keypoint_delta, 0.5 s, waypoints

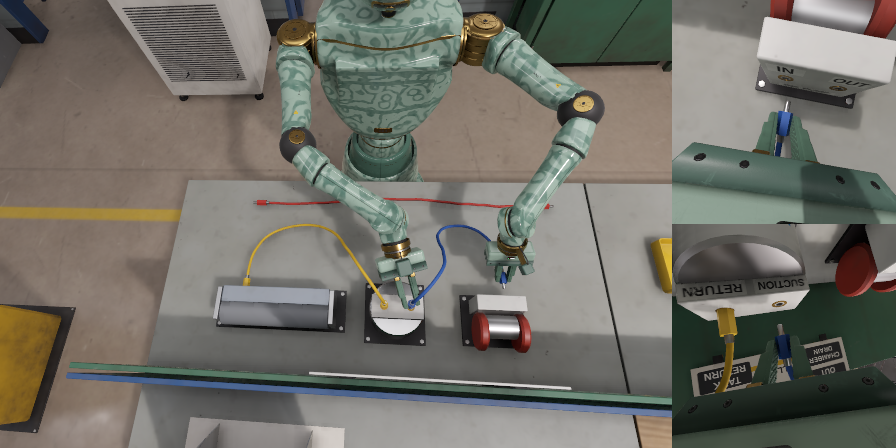R 104 919 164, 23 49 -84, 97 -1 26, 18. L 376 1046 251, 7 91 -42, -99 11 6, 18. Base. Camera 1104, -8 92 37, 100 8 0

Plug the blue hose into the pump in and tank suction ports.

R505519505518498504483498494 L507495478520499500484503503 B500500500
